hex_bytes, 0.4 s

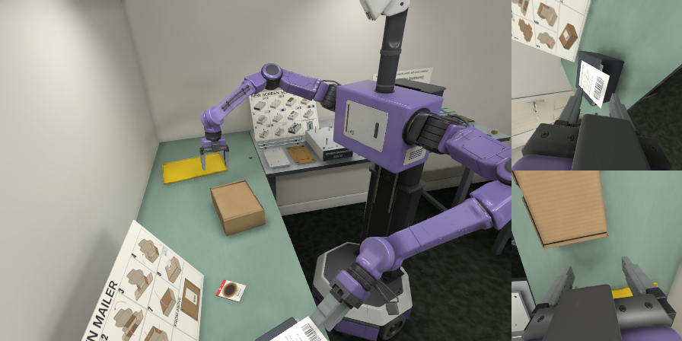R -221 597 1069, -7 99 -10, -93 -11 -35, 90. L 111 653 388, -71 57 -41, 50 82 29, 50. Base. Camera 1555, -4 51 86, 100 7 0

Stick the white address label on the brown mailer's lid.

8008008008008008000BA8088008A5800800800770800800800
